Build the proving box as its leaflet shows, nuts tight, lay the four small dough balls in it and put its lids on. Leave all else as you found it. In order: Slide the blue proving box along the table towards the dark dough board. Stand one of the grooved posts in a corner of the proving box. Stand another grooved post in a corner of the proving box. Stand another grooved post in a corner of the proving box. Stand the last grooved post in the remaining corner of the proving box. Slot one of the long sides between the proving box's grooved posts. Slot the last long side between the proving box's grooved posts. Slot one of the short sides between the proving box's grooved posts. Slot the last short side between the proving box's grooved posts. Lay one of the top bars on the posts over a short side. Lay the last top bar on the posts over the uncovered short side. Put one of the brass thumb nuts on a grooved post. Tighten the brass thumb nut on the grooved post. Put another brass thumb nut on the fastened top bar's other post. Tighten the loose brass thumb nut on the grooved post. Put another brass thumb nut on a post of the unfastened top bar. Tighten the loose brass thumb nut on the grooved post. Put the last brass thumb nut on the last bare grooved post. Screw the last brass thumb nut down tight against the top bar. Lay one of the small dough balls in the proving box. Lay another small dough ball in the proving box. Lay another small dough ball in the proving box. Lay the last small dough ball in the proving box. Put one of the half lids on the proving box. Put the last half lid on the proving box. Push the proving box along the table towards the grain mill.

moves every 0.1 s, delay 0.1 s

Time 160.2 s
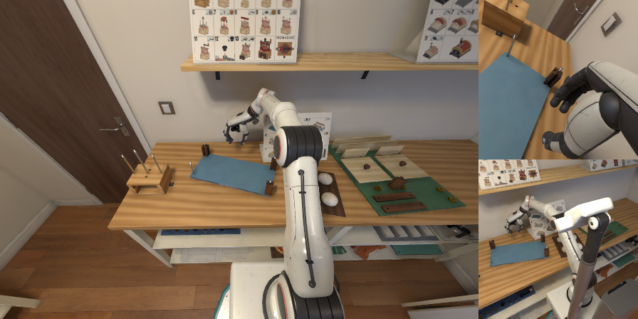C544 R497642435497600501406497533048t521532677i534601678m509601678r486557594l470555584e535564326 E500544

B500483500
hold
hold
hold
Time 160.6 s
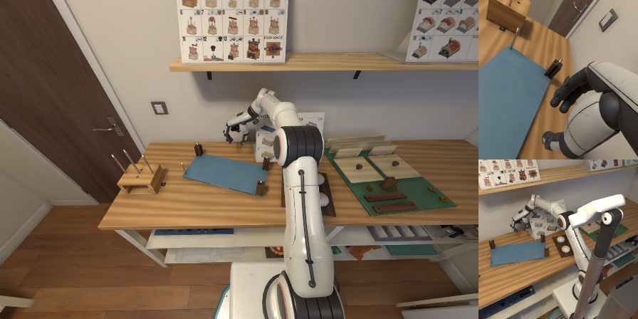C544 R497642435497600501406497533048t521532677i534601678m509601678r486557594l470555584e534564326 E500544

hold
hold
R513499496500505500500
R527500492500510500500
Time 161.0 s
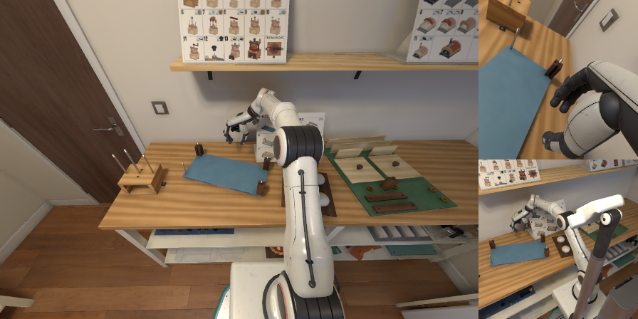C544 R497642435498600501406498533048t521532677i534601678m509601678r486557594l470555584e535564326 E500544

R544500487500516500500
R555500484500520500500
R562500483500523500500
R565500482500525500500
